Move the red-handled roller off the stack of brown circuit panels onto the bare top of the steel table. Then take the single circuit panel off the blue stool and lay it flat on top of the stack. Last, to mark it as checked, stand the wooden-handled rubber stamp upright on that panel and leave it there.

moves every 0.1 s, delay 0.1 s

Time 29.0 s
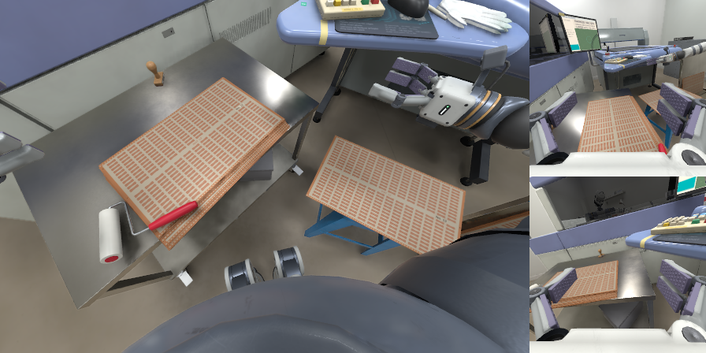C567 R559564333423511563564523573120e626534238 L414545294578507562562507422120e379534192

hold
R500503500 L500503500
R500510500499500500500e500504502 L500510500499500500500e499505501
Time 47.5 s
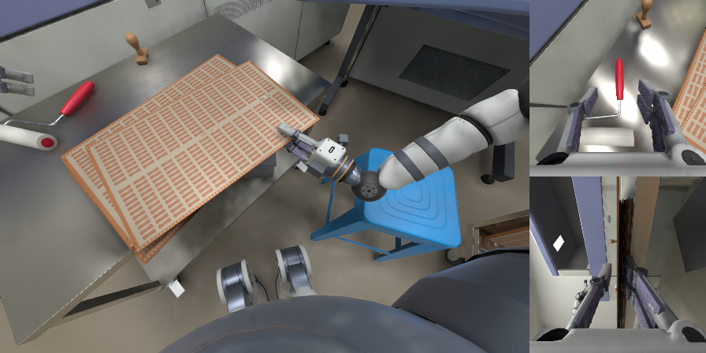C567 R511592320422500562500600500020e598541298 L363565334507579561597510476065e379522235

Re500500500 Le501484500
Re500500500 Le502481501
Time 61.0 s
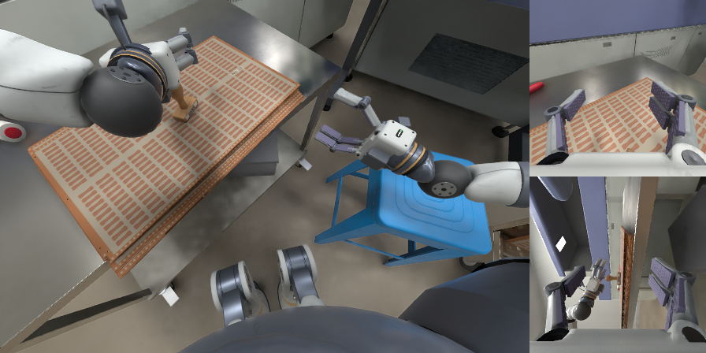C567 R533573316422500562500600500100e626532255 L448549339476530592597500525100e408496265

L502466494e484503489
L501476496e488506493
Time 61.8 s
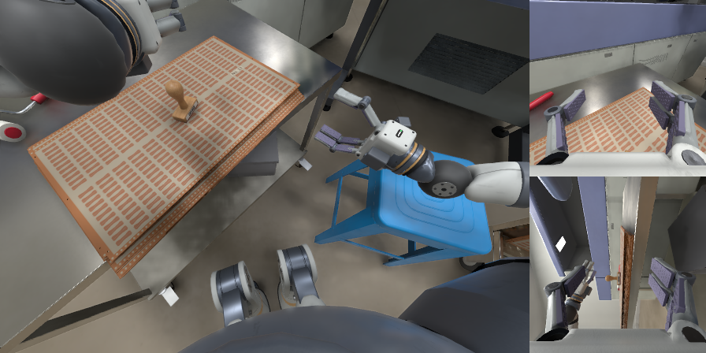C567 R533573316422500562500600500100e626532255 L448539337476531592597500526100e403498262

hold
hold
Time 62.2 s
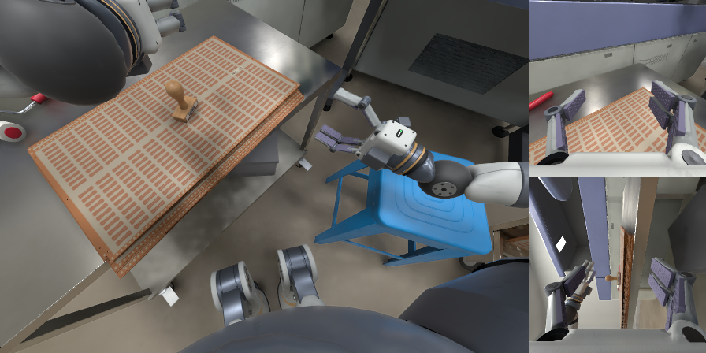C567 R533573316422500562500600500100e626532255 L448538337476530592597500526100e403498262

done
